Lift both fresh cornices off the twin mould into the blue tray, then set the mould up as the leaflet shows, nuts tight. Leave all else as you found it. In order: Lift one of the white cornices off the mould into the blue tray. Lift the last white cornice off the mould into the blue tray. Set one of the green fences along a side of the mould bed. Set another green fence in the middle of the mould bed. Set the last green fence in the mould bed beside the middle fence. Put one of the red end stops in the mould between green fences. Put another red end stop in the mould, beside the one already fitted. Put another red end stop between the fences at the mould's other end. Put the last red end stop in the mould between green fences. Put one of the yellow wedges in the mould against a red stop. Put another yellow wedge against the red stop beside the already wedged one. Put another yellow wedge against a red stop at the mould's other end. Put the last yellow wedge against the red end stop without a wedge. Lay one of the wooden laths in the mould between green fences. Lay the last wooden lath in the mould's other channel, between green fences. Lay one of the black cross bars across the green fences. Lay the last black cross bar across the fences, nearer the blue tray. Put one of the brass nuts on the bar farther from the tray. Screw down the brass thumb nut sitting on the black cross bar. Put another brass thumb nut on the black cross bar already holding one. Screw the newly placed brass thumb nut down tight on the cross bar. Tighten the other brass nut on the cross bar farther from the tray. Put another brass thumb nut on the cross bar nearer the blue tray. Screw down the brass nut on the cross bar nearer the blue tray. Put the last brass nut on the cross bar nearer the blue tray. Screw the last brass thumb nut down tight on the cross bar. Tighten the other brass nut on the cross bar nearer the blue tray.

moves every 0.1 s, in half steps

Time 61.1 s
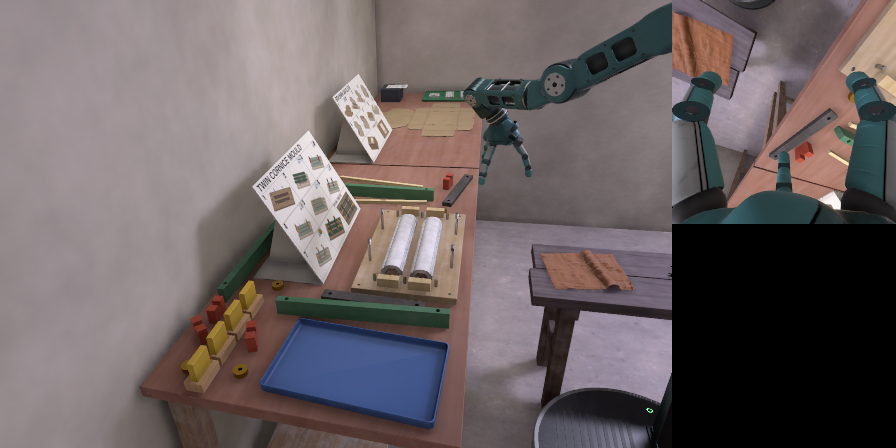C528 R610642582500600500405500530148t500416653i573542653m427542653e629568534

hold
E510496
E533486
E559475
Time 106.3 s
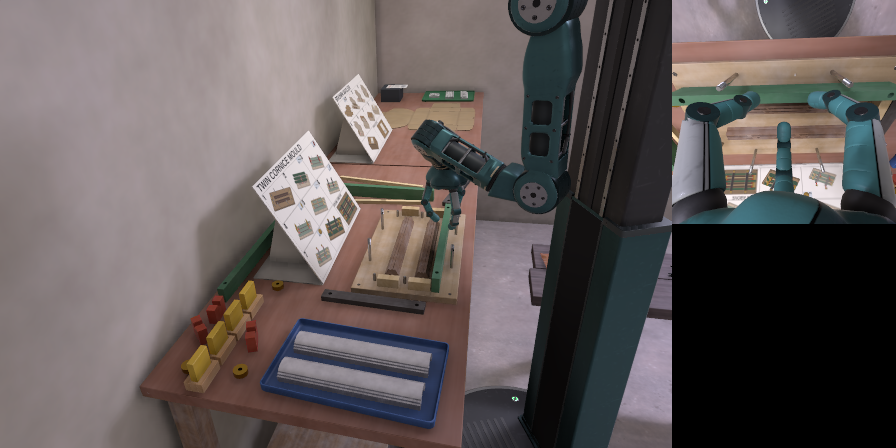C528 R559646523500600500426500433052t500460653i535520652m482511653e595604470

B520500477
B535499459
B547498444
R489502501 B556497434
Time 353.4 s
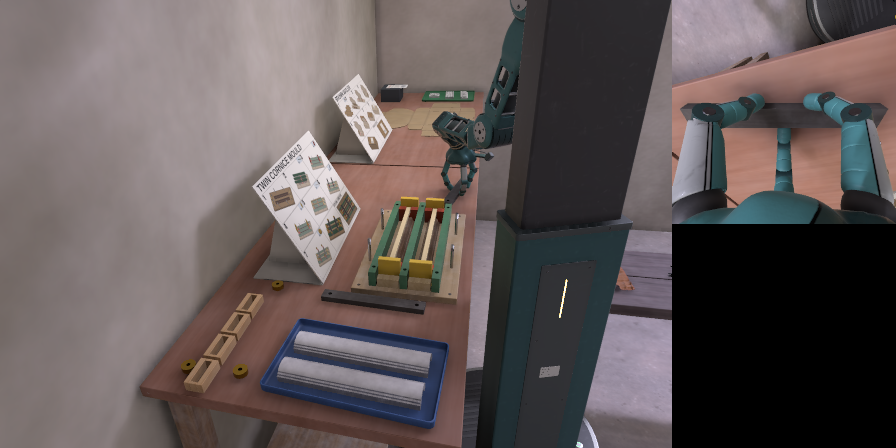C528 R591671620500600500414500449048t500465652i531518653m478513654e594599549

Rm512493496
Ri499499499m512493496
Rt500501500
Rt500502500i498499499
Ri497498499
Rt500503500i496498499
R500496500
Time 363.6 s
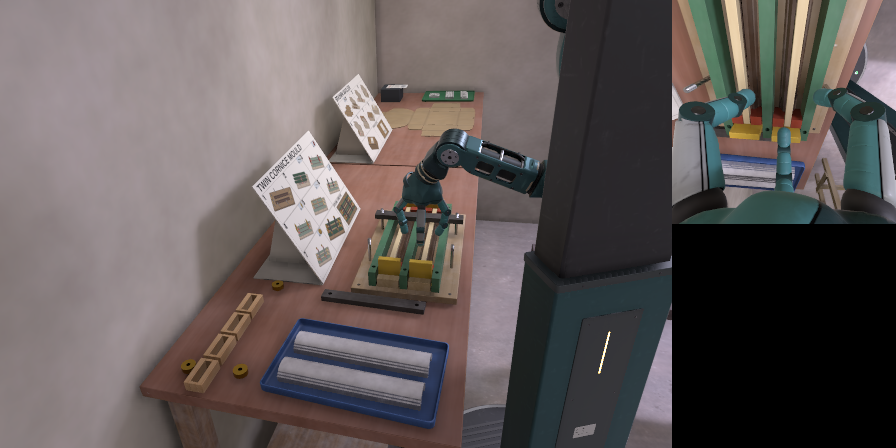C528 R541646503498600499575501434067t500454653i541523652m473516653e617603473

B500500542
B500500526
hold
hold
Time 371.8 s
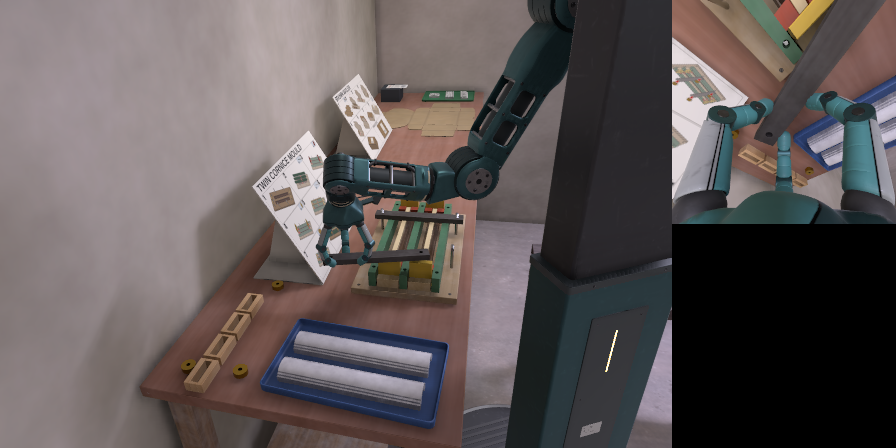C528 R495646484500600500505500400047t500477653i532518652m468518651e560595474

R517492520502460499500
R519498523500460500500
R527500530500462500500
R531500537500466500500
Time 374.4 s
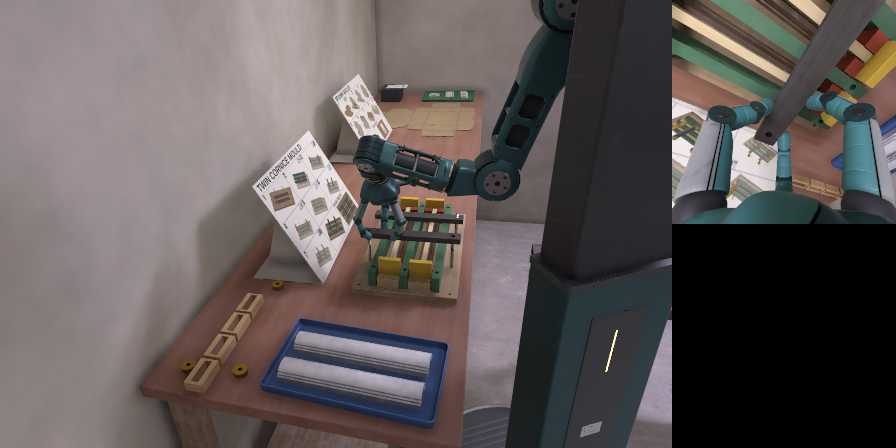C528 R518647511502600500473500404047t500477653i532518652m468518651e575601482

R501508502
R501510502
R500512500
R500514500
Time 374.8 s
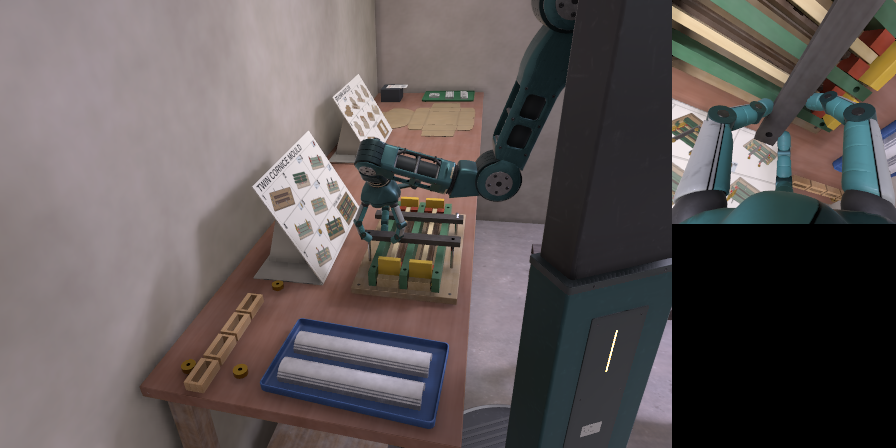C528 R518649512502600500473501404047t500477653i532518652m468518651e576602482

R500518500
R500524500
R500526500
R502522499
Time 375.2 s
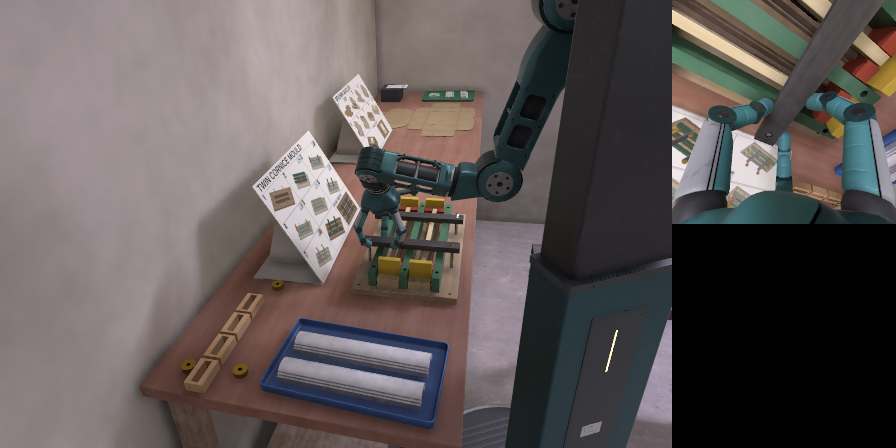C528 R518653512502600500473501404047t500477653i532518652m468518651e577602482

R500516500
R500510500
R500504500
R500502500
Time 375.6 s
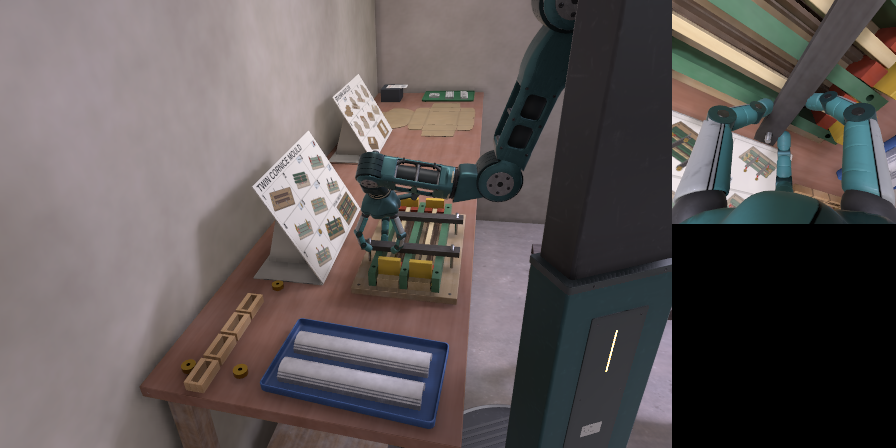C528 R518656512502600500473501404047t500477653i532518652m468518651e577602482

hold
hold
Rt500490500i509505500m491505500
Rt500485499i513508500m487508500
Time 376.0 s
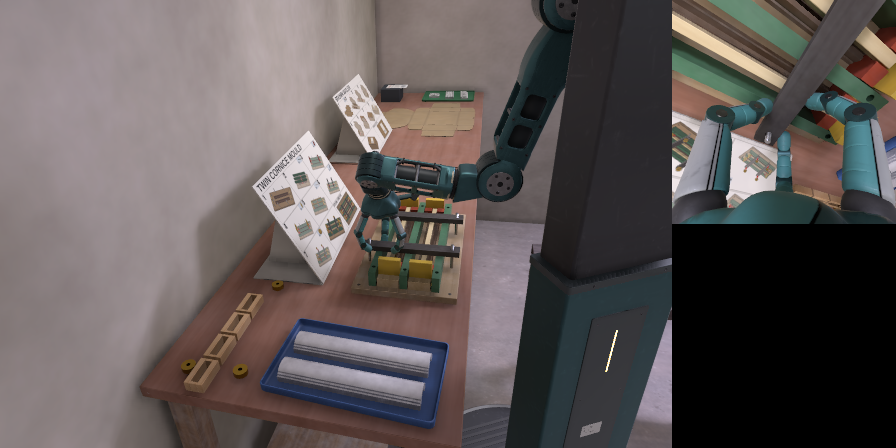C528 R518656512502600500473501404053t500474652i534520651m466520651e577602482

Rt500487498i514508500m486508500
Rt500489499i510506500m490506500
Rt500500501i501500500m499500500
Rt500504502i496498501m504498501
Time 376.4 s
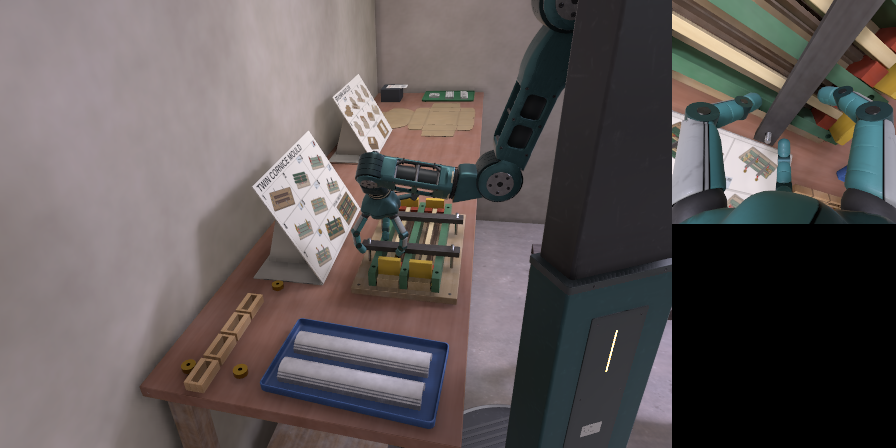C528 R518656512502600500473501404079t500462651i545526652m455526651e577602482

Rt500506501
Rt500505500
Ri498499500
hold
hold
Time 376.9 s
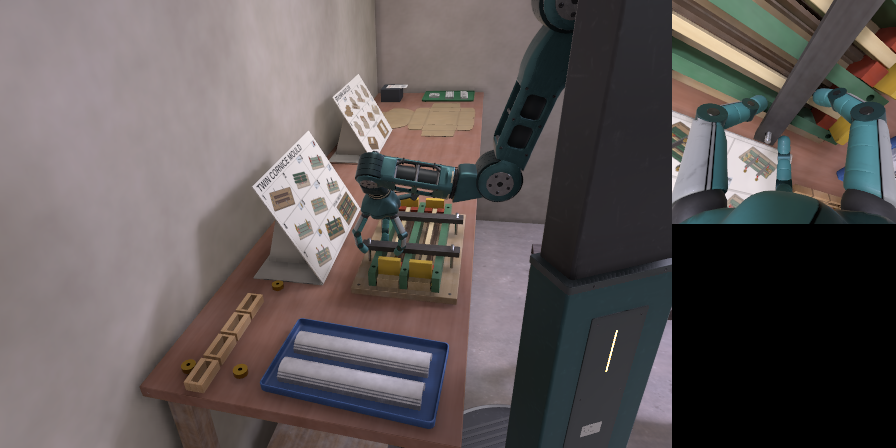C528 R518656512502600500473501404067t500469652i540523652m459523652e577602482

R502496499
R502492499
R500480500
R500468500
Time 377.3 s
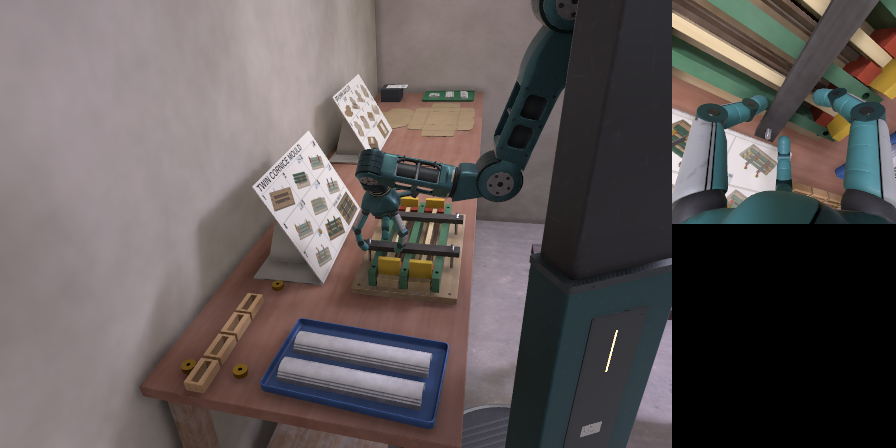C528 R518654512502600500473501404066t500469652i540523652m459523652e577602482

R500462500
R500464500
R500474500
R500486500
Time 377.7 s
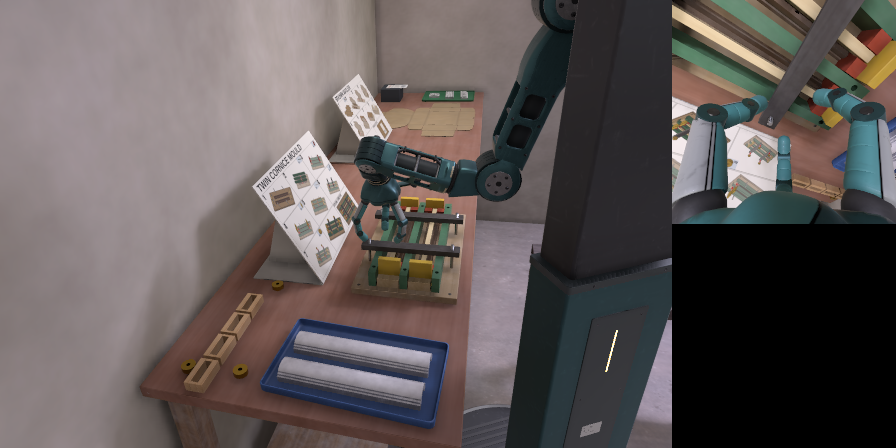C528 R518647511502600500473501404066t500469652i540523652m459523652e576601482

R501494502
hold
hold
hold
R505500506t500505500i495497500m505497500
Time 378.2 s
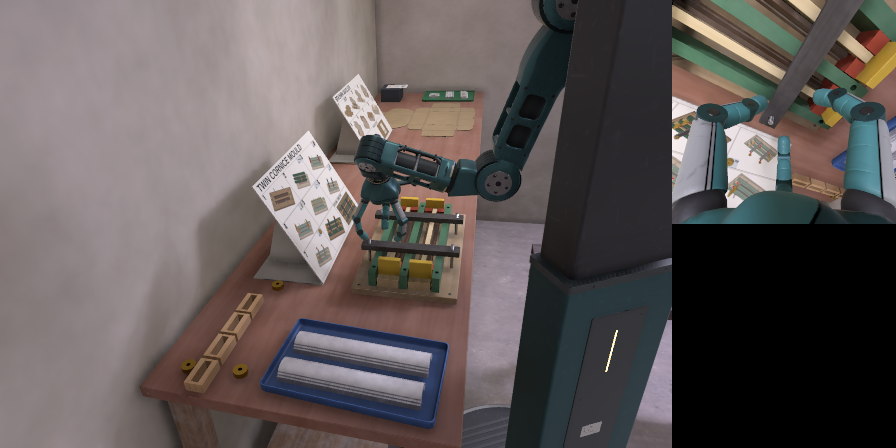C528 R518647512502600500473501404066t500469652i540523652m459523652e576601482

R512500516i490494500m510494500
R528500539i490494500m510494500
R545498559i490494500m510494500
R557498575i490494500m511494500
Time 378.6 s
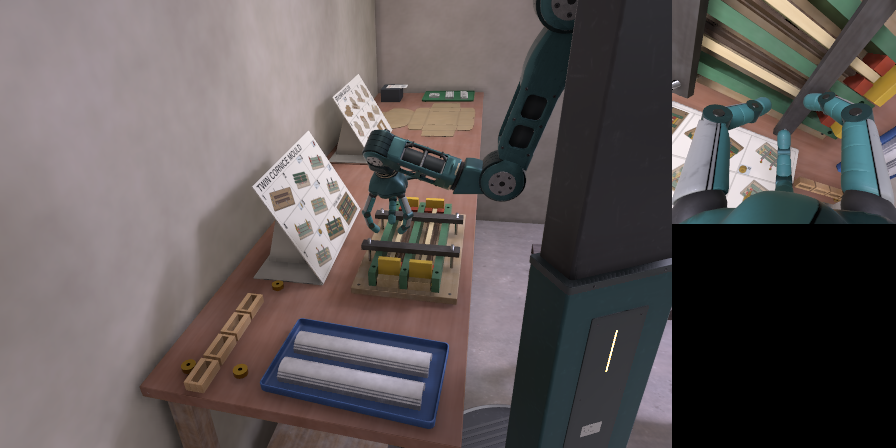C528 R525647521502600500473500404046t500474652i529517652m470517653e579602483

R562498583t500504499i496498499m505497499
R565502587t500514495i485491494m515491494
R565502587t500499500i497498500m503499500
R565504587501500502500t500505498i491495497m509495497
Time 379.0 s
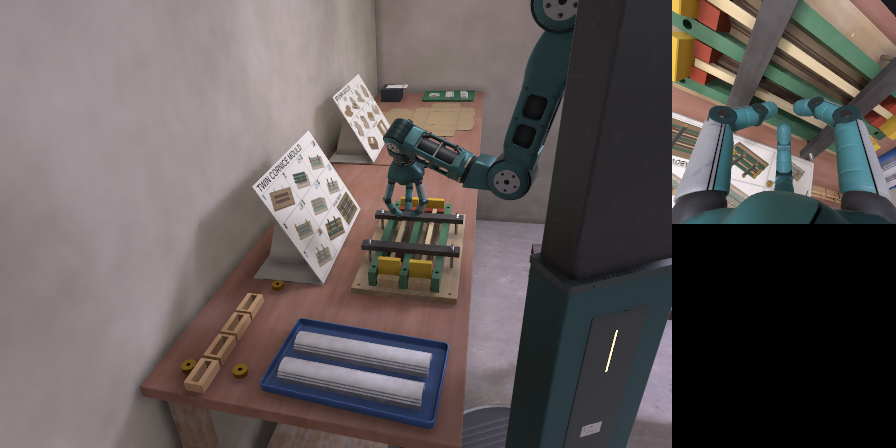C528 R536647536501600500473500404024t500482650i519511649m481511650e585603486

R565504587t500492503i504502503m496502503
R565502587
R563500588
R563500588i502501501
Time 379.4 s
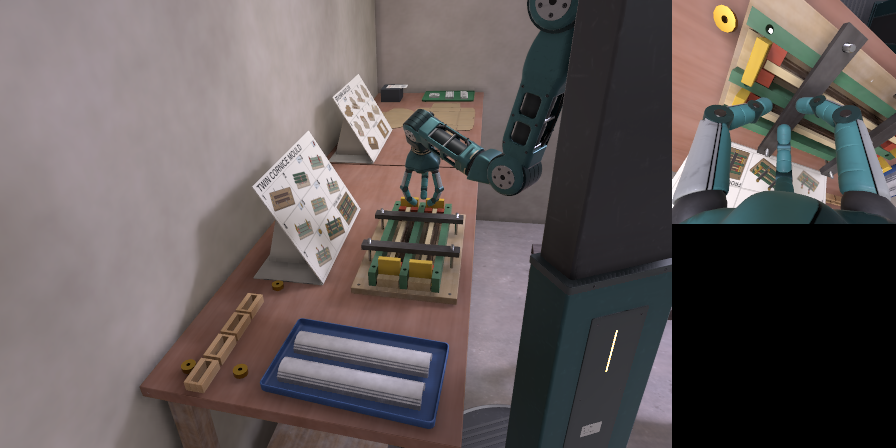C528 R551647557500600499473500404034t500475652i522513652m478513652e588603490

R563502588
R564504585
R561508582
R553526570501500502500
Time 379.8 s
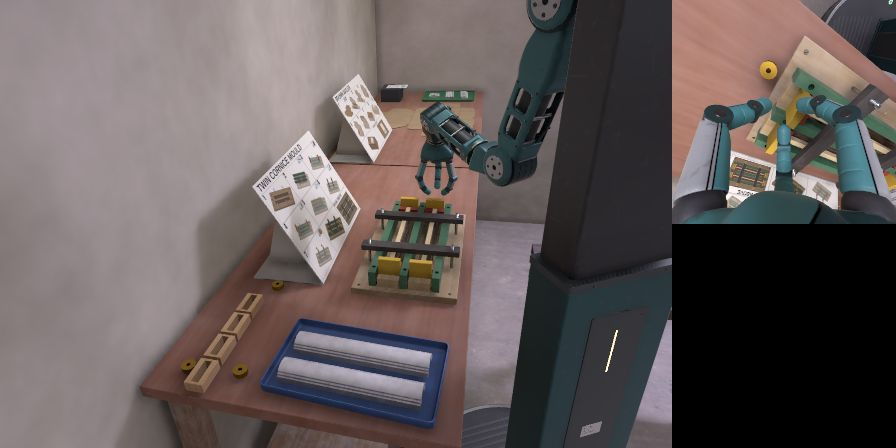C528 R564649574500600499473500404035t500475653i522513652m478513652e588602498

R542542556
R527552535
R513552518
R504538505
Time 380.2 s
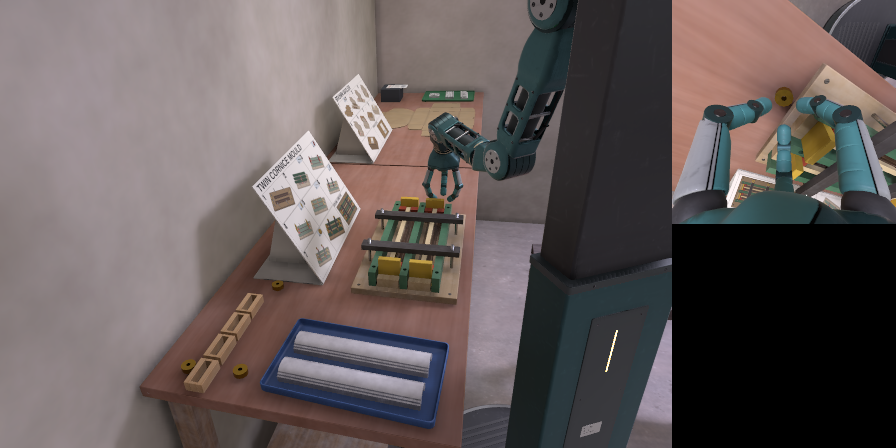C528 R569659581500600499473499404035t500475653i522513652m478513652e589600503

R500522500
hold
hold
hold
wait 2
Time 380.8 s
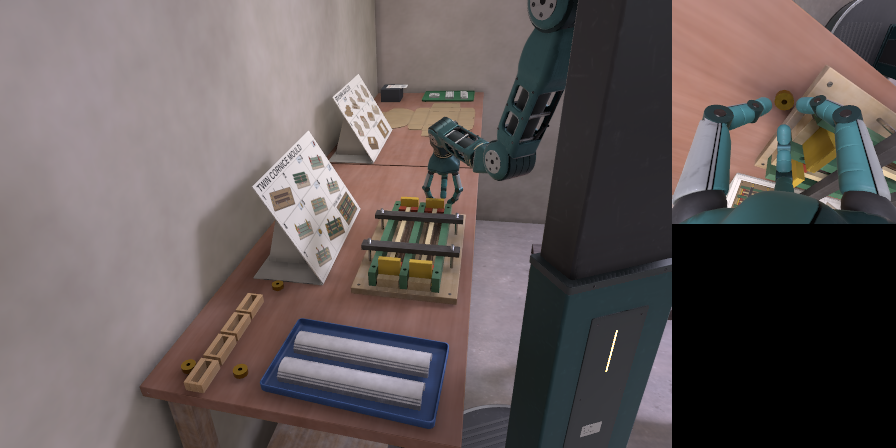C528 R569661581500600500473500404035t500475653i522513652m478513652e589600502

R498504501
R498510501
R500520500
R500530500
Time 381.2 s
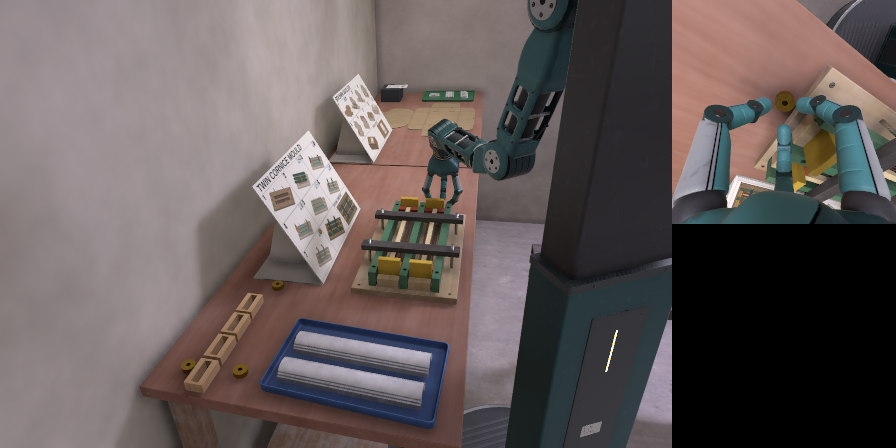C528 R569663581500600500473500404035t500475653i522513652m478513652e589600503

R500534500
R500532500
R500524500
R500514500
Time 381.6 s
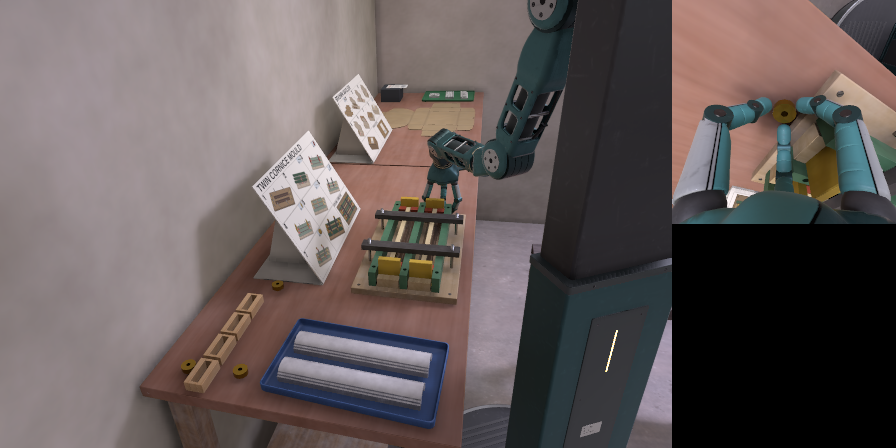C528 R569669581500600500473500404035t500475653i522513652m478513652e588600503

hold
hold
hold
Rt500505500i496498500m504498500
hold
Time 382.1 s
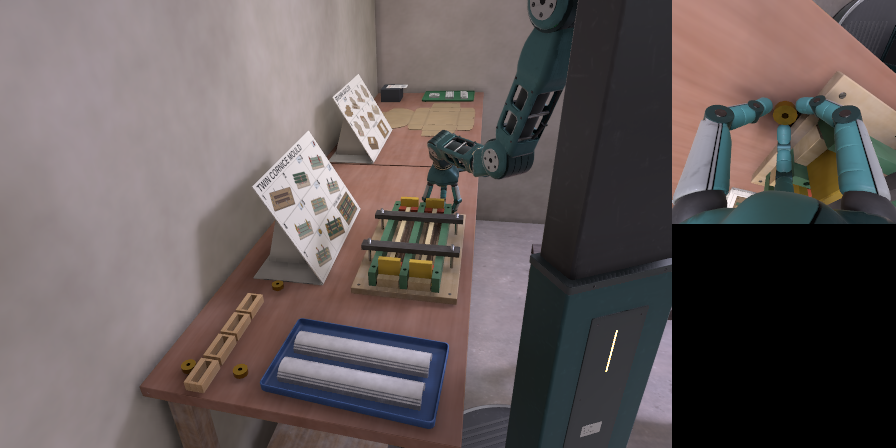C528 R569670581500600500473500404034t500475653i522513652m478513652e588600504

Rt500505500i496498500m504498500
R500500500t500504500i496498500m504498500
Rt500508496i490494495m510494495
Rt500519490i476486485m523486485
Rt500525485i469482477m531482477
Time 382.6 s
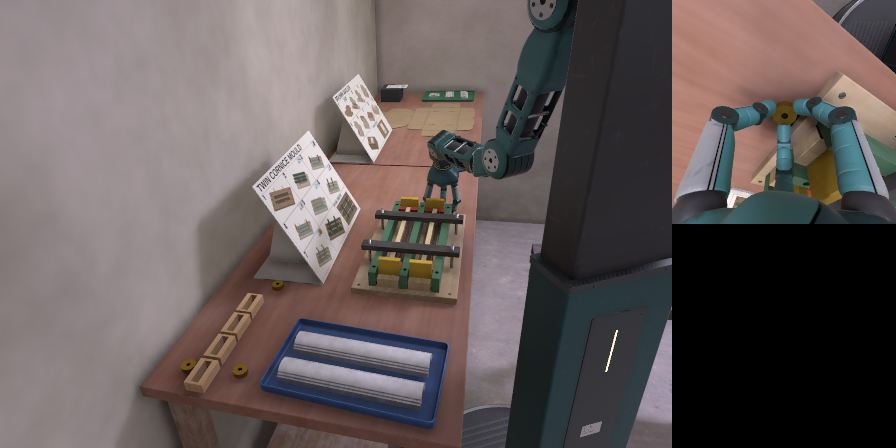C528 R569670581500600500473500404024t500481652i518511652m482510652e588600504

Rt500522487i471483480m528484480
Rt500524486i469482477m530483479
Rt500525485i466481474m531482477
Ri466480473m532482476
R500498500t500526485
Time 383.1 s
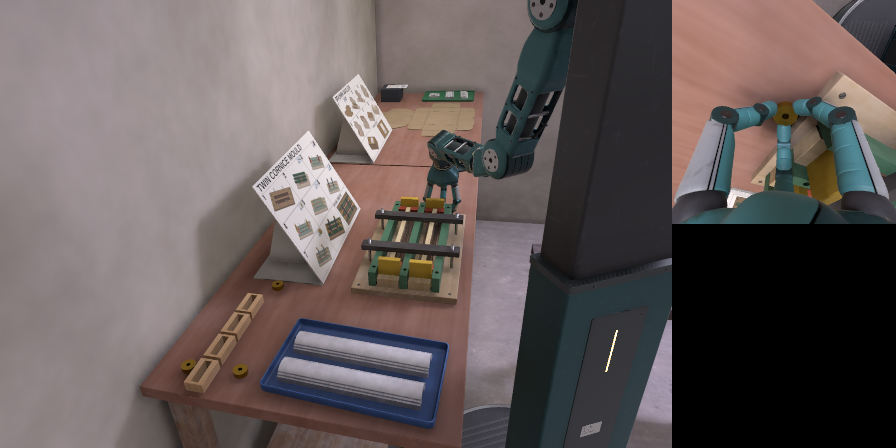C528 R569670581500600500473500404022t500482651i518510652m484509651e588600504

R500492500i465480473
R500482500
R500466500
R498452497
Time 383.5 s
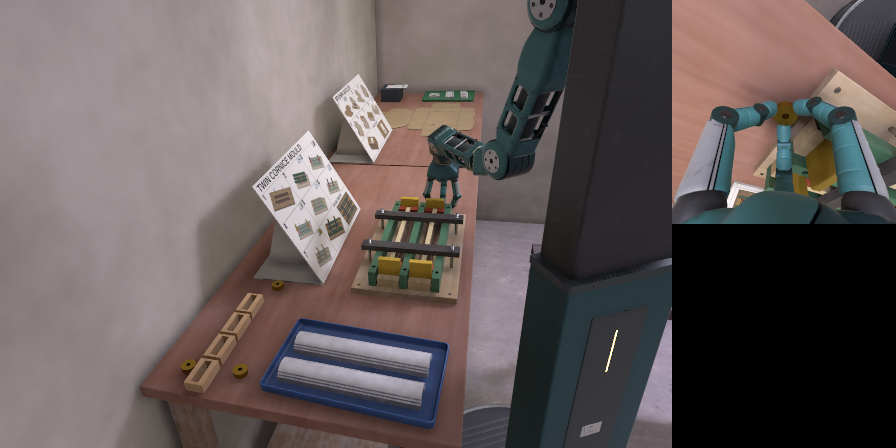C528 R569665581500600500473500404021t500483651i518510652m484509651e588600503

R494442495500496500500
R480434490500490500500
R464428484500482500500
R450432475499474498500
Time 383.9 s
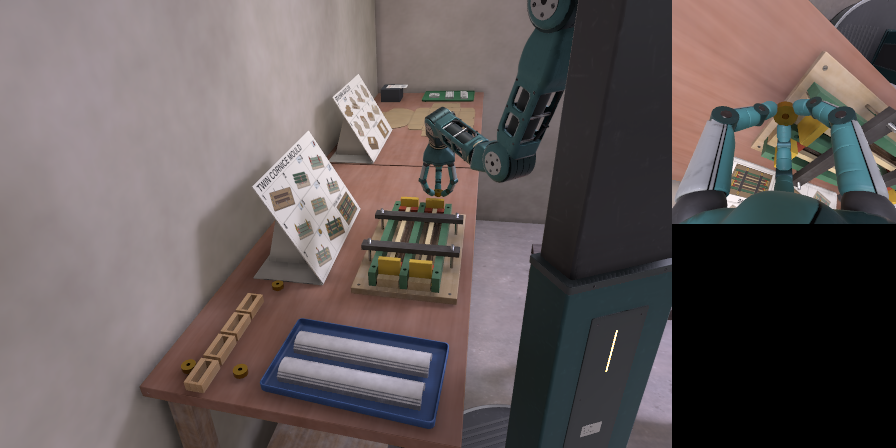C528 R564651578500600501482501402021t500483651i518510652m484509651e588601501

R441446469499468498500
R433462465498464501500
R430478464498464501500
R430486464500462500500
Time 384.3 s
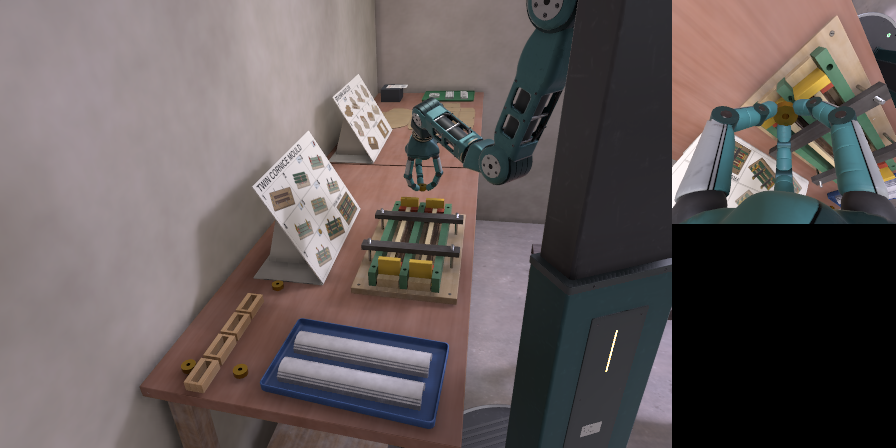C528 R550644571500600500507500400021t500483651i518510652m484509651e586601499

R429488463500462500500
R429488463498462501500
R430488464498464501500i465480472m532483476
R430488464498464501500m532483476
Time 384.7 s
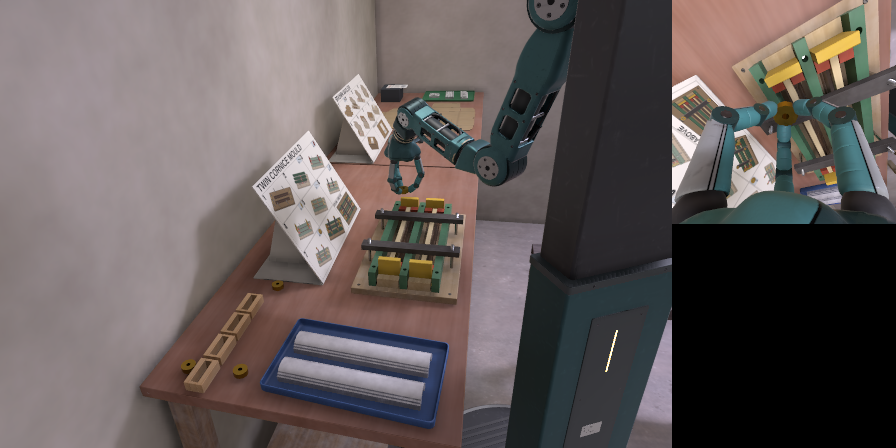C528 R537642564501600500530500405021t500483651i518510652m484509651e582601498

R430488464500462500500m532483476
R434490466500464500500t500525485m532483477
R445496471500470503500m532483477
R460502479500480503500m532483477
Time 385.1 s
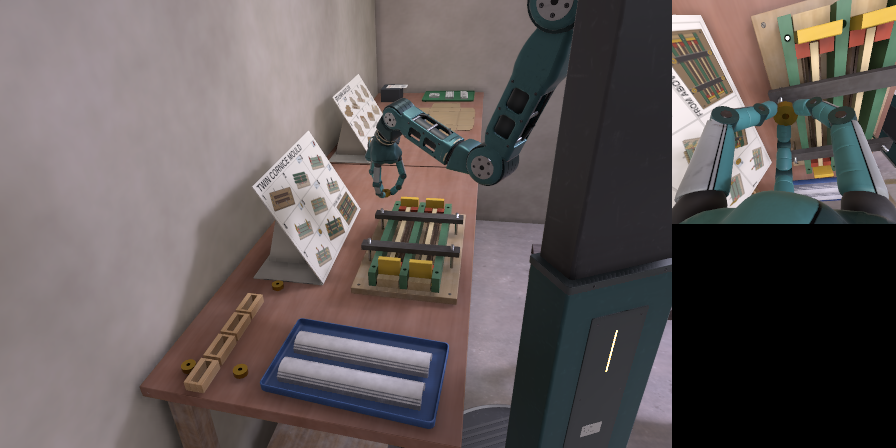C528 R523640557500600500553500415021t500482651i518510652m484509651e578600498

R480506490498490501500m533483477
R492504496500496500500m533483477
Rm533484477
Rm533484476
Rm532484476
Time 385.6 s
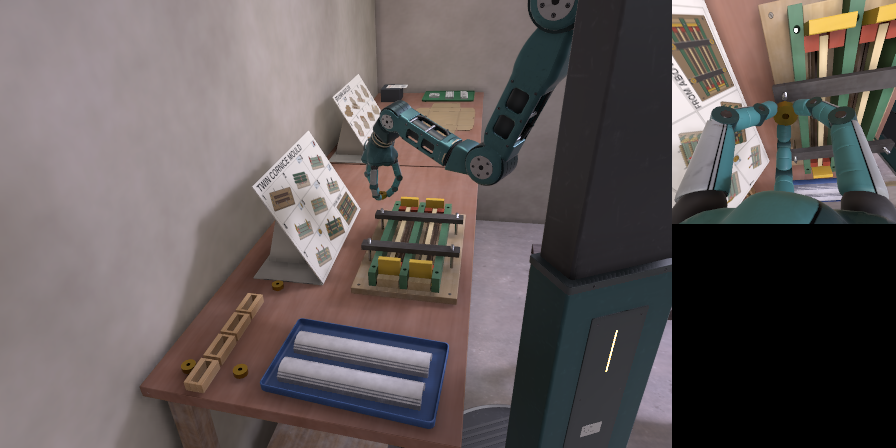C528 R521641556500600500557500418021t500482651i518510652m484509651e577600497

Rm532484477
Rm532484477
Rm533484477
Rm533484477
R500500500m533484476
Rm532484477
R500502500m532484477
R498504501m533484476
R497508500500500497500t501525485m533484476
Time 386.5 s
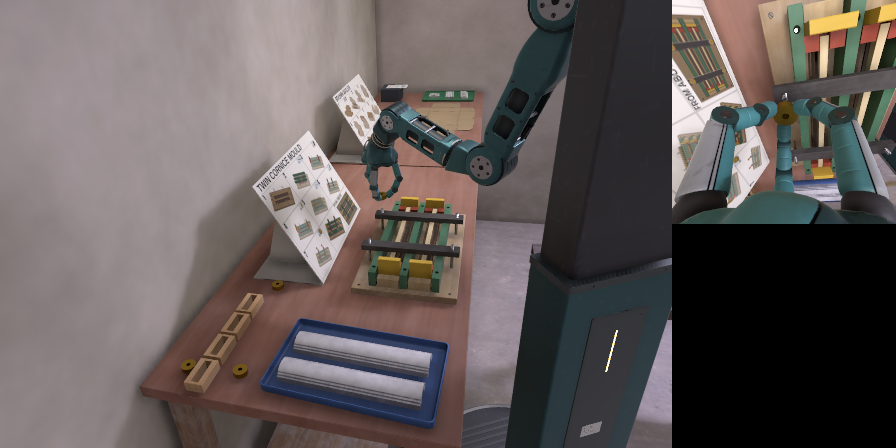C528 R521642556500600500557500418021t500482651i518510652m484509651e577600497

R497512500t501525485i465480471m533484476
R499518498t501525485m533485476
R502522499t501525485m533485476
R502524499t501525485m533485476
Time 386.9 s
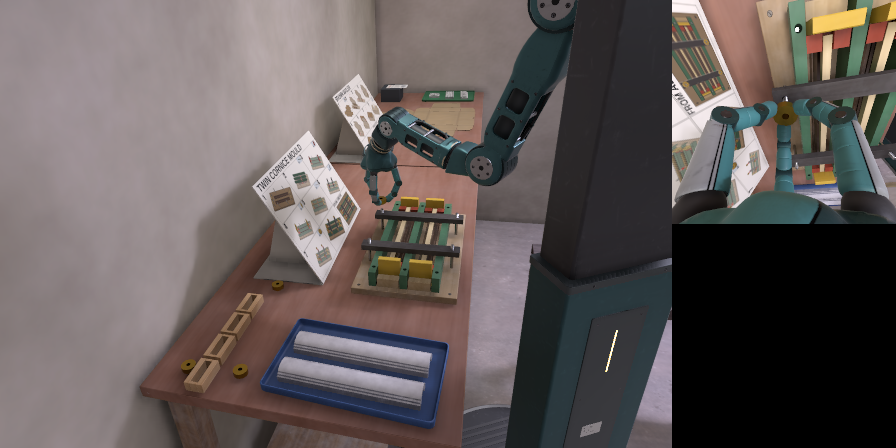C528 R520646556501600500557500418021t500482651i518510651m484509651e577600497

R502522499t501525485m533485476
R500518500t501525485m533485476
R500514500t501525485m533485476
R500510500t501525485m533485476
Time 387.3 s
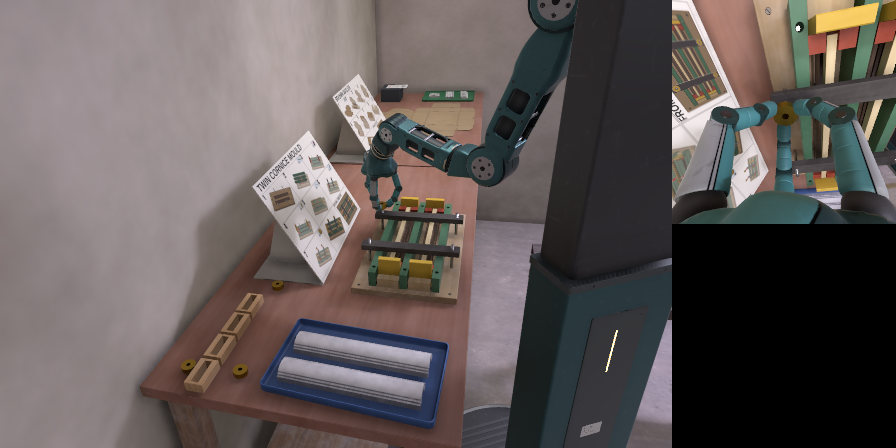C528 R520650556501600500557500418021t500482651i518510651m484509651e578600497

R500506500t501525485m533485476
R500504500t501525485m533485476
Rt501525485m533485476
Rt501525485m533485476
Rt501525485m533485477
Rt501525485m533485477
Rt501525485m533485477
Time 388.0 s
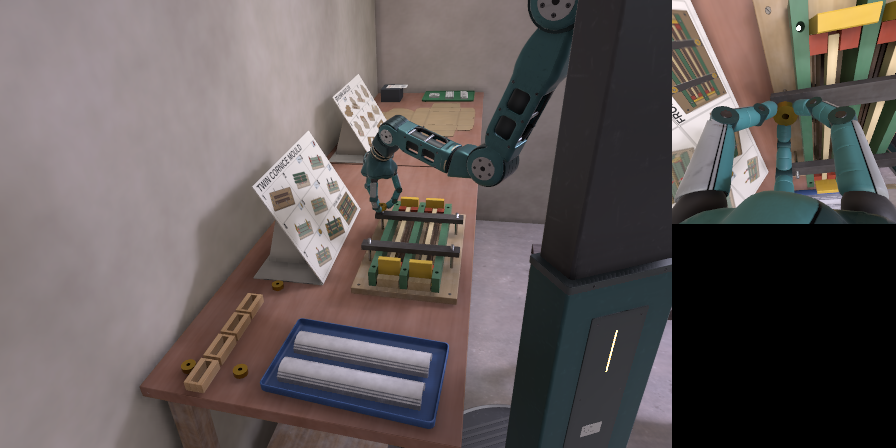C528 R520650556501600500557500418021t500482651i518510651m484509651e578600497

R500502500t501525485m533485477
R500506500t501525485i465479471m533485477
R500508500t501525485m533485477
R500506500t501525485m533485477
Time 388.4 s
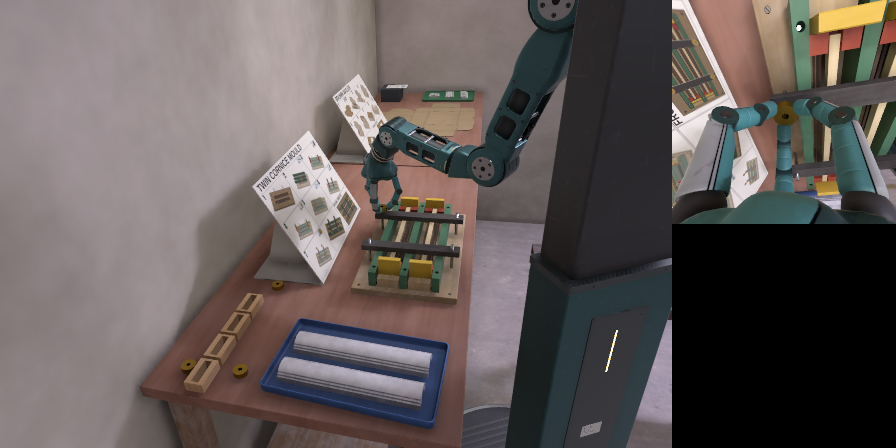C528 R520652556501600500557500418021t500483651i518510651m484509651e578600497

R500504500t501525485m533485477
Rt501525486m533485477
Rt501525485m533485477
Rt501525485m533485477
Rt501525485m533486477
R500502500500508500500t501524486m533486477
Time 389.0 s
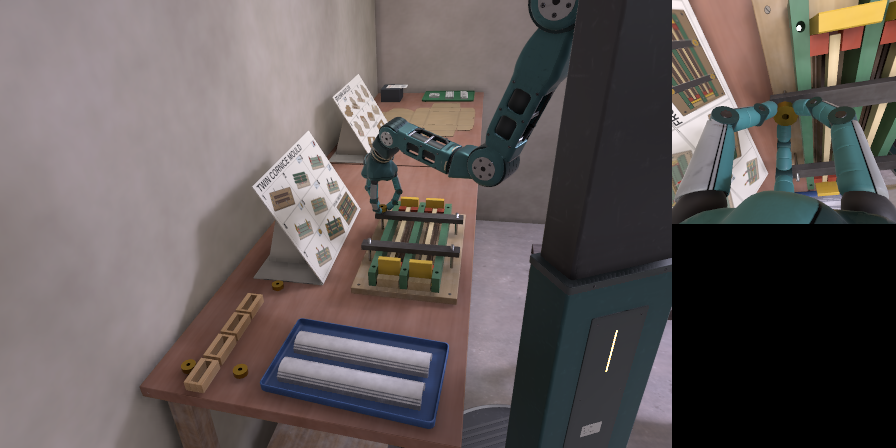C528 R520652556501600501557500418021t500483651i518510651m484509651e578600497

R500502500500524500500t501524486m533486477
R500502500499548498500t501525486m533486477
R500504500499574498500t501525486m533486477
R499504498500594500500t501525485m533486477
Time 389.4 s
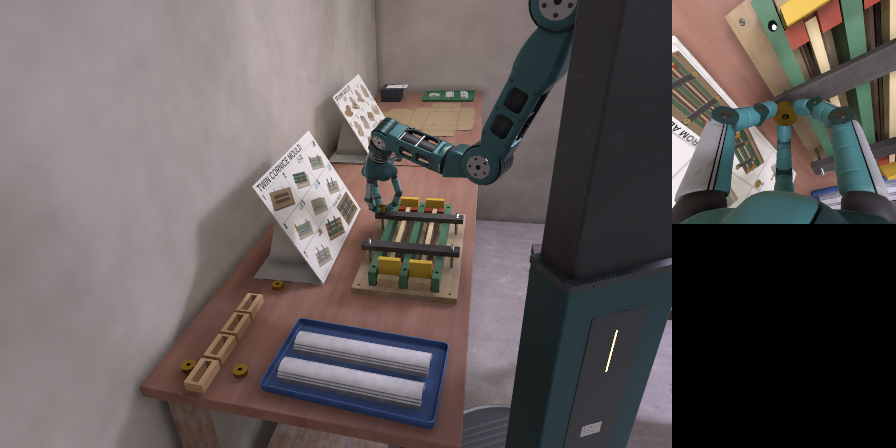C528 R521652556502600499520499402021t500482651i518510651m484509651e575599497

R499502498500600500500t501524486m533486477
R499502498499602498500t501525486m533486478
R499502498499602498500t501525486m533486478
R498502497500602500500t501525486m533486478
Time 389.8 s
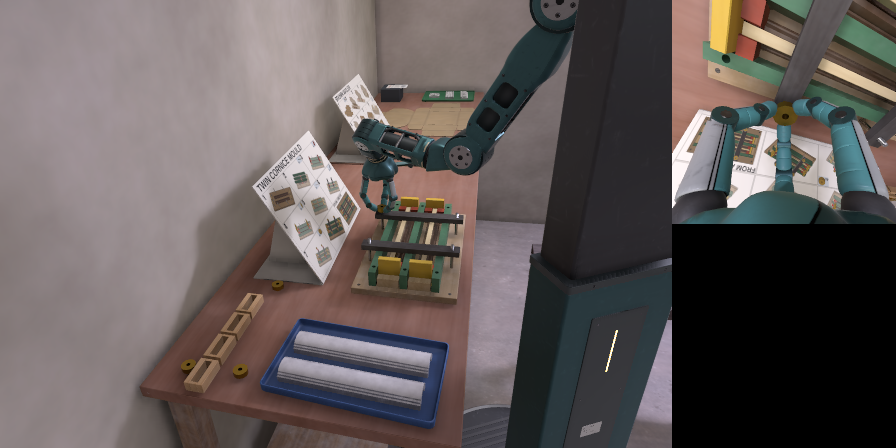C528 R521652556501600498459499409021t500482651i518510651m484509651e566594502

R498502497500600500500t501525486m533486478
R498502497499600498500t501525486m533486478
R496502498497602500500t501525486m533486478
R496502498497580500500t501525486m533486478
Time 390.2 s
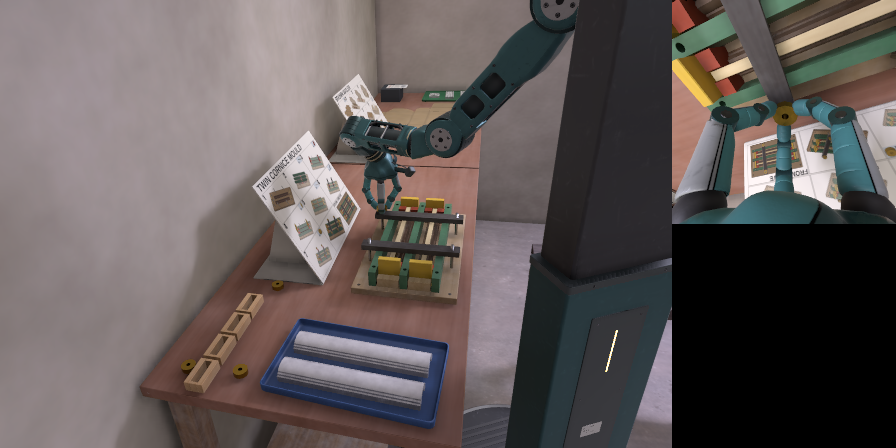C528 R521652556500600499409500459021t500482651i518510651m484509651e557587510

R496502498499542498500t501525486m533486478
Rt501525486m533486478
Rt501525486m533486478
Rt501525486m533486478
R496502498500498503500t500513494i480488488m518493491
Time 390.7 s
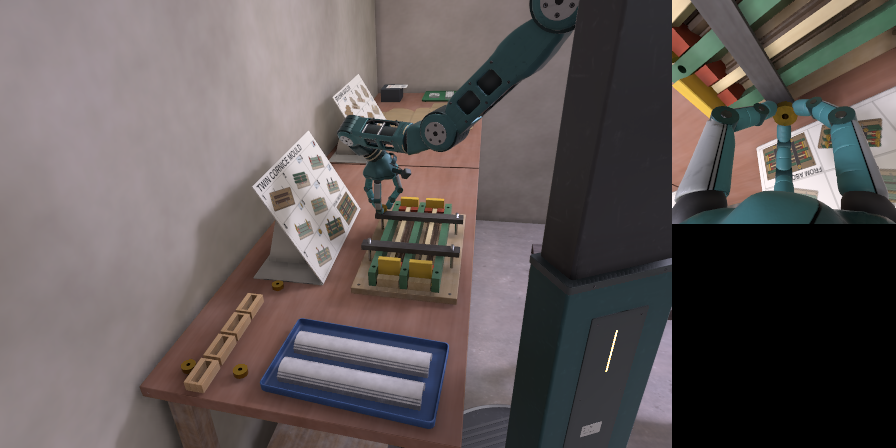C528 R521652556501600499403501476021t500482651i518510651m484509651e554584512

R498502497501496502500t500499500i499500500m501500500
R499500496501492502500i501500500m499500500
R499502496500486500500t500499500i501500500m499501500
R498502497500462500500t500499500i501501500m499500500
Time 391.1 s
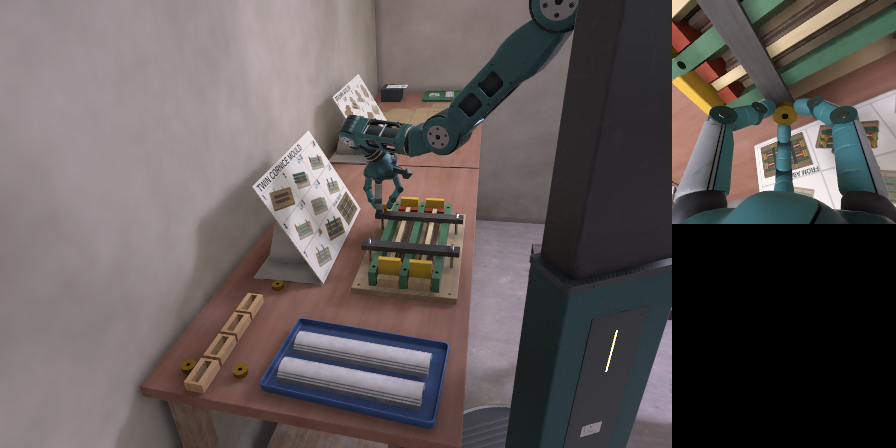C528 R521652556500600500404500472026t500480652i519511652m481511652e556586511

R498502497500428500500t500498500i502501500m499501500
R499502498500404500500t500497499i503502499m498501499
R500500500500396500500i502501500
R500498500501394502500i501500500
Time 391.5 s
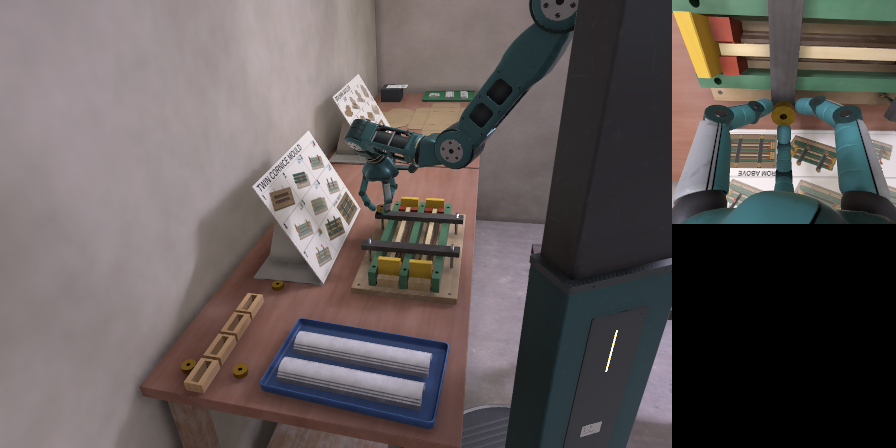C528 R521652556500600500437500422031t500476651i522513651m480512651e563592504

R502500499501394502500
R503502500500394500500t500499501m499501501
R503500500500394500500t500498501i501500500m498501501
R503500500500394500500
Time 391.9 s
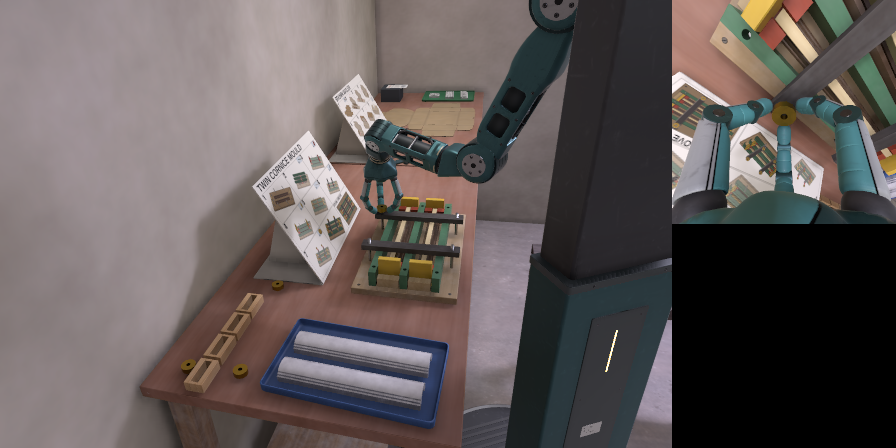C528 R521652555500600499508499400033t500475652i522513652m479512652e574599497

R502500499501394502500t500498501i501501501
R501500502501418502500m499501501
R500500503501458502500
R501500502500488500500
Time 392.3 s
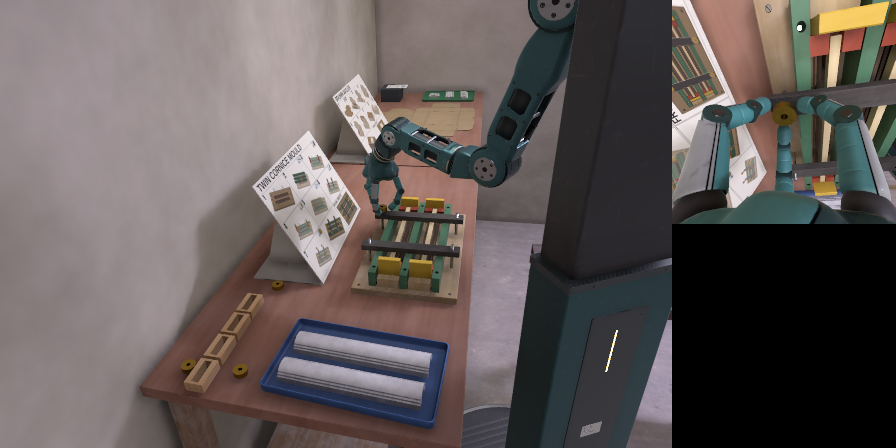C528 R521652556500600500560500420037t500473653i523513653m477513652e579600496

R500500500
hold
Rt500506500i495497500m505497500
Rt500511500
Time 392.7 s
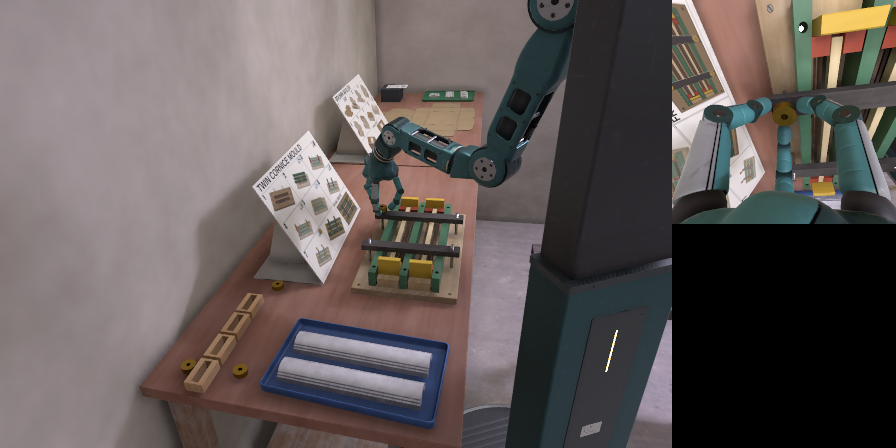C528 R521652556500600500560500420035t500474653i522513653m477513653e579600496

R500500500500504500500t500506500i495497500m505497500
R500500500500506500500t500503500i495497500m505497500
R502502499500512500500t500503499i498499499m502499499
R502502499500520500500t500514494i484491492m515491492
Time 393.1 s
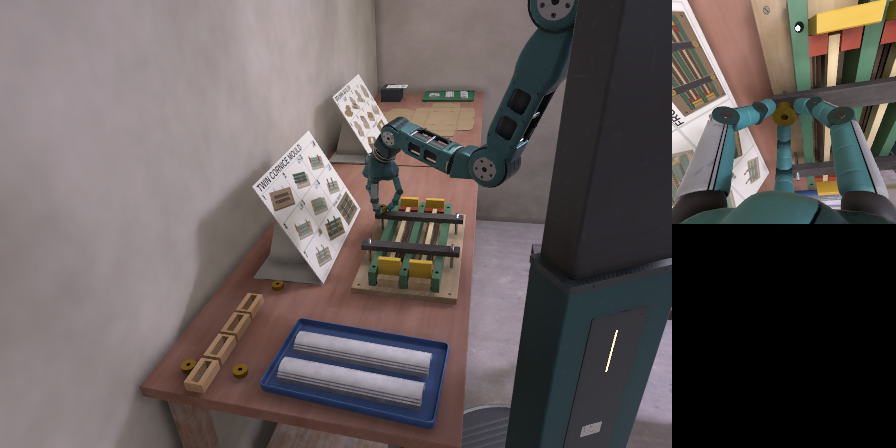C528 R521652556500600500555500416026t500480653i519511653m482511653e579600496

R500502497499542498500t500525487i472484481m527484481
R500500497499572498500t500528483i468481476m532482476
R499500498500594500500t500530481i466480473m534480473
R498500497500602500500
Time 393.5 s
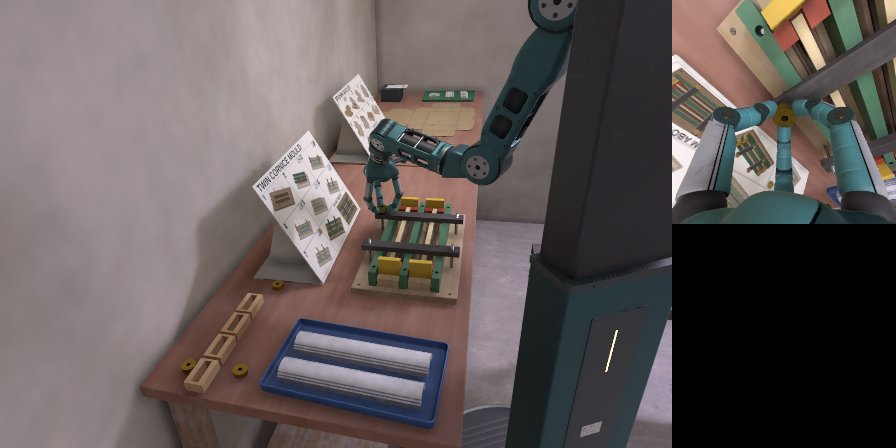C528 R521652556500600500506500400021t500482652i517510652m483510652e575599497

R498498497500604500500m535480472
R498498497500604500500
R496498498500604500500
R496498498499604498500
